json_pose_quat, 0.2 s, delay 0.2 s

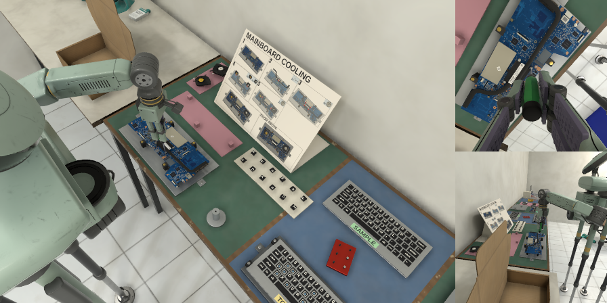R 505 160 145, 0 0 -100, -81 -59 0, 20. Base. Camera 227 -494 974, 38 45 -81, 76 -65 0
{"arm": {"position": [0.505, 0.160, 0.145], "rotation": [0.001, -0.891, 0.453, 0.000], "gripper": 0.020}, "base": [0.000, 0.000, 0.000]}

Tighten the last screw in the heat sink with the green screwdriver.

{"arm": {"position": [0.505, 0.161, 0.144], "rotation": [0.000, -0.570, 0.821, 0.000], "gripper": 0.000}}
